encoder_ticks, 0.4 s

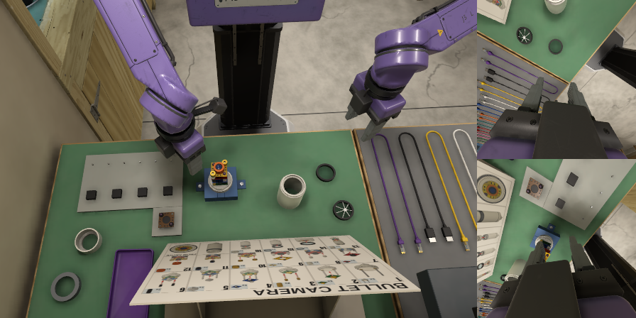R joints 146 12 19 108 -14 -53 96, 481 -177 135, 0 0 -100, -79 -62 0, 50. L joints 106 57 80 118 -47 -107 25, 440 201 173, 0 0 -100, -93 -36 0, 50. Torso joints 766. Base. Camera 833 -86 796, -46 3 -89, 6 100 0
3705,2180,2259,3275,1886,1449,3139,50,3250,2701,2954,3390,1511,826,2333,50,766,0,0,2048

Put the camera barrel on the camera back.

3786,2308,2076,3343,1825,1481,3086,50,3251,2700,2954,3390,1512,825,2334,50,766,0,0,2048
